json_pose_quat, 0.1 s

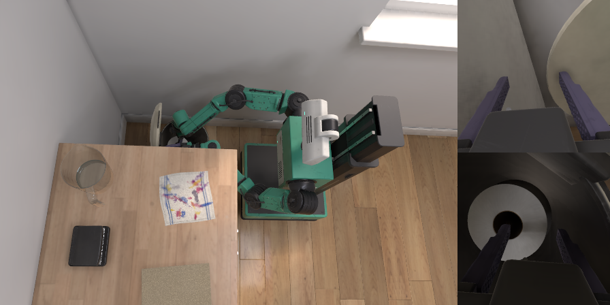R 586 -195 274, 14 7 -99, 45 -89 0, 62. L 628 -24 504, 98 16 -14, 13 -98 -17, 67. Camera 479 402 1933, -10 -30 -95, -99 -1 10
{"right": {"position": [0.586, -0.195, 0.274], "rotation": [0.020, -0.970, -0.230, -0.079], "gripper": 0.062}, "left": {"position": [0.628, -0.024, 0.504], "rotation": [0.109, -0.755, 0.004, -0.647], "gripper": 0.067}}

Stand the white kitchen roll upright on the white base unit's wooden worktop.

{"right": {"position": [0.586, -0.194, 0.252], "rotation": [0.017, -0.976, -0.198, -0.086]}}
